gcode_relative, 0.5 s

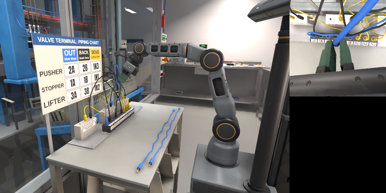R 589 13 247, 54 13 -83, 23 -97 0, 11. Base. Camera 139 861 408, 34 -90 -26, -93 -36 1

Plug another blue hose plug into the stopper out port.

G91 G1 X66.1 Y47.8 Z-57.6 A-0.5 B1.9 C-10.9 S0.0
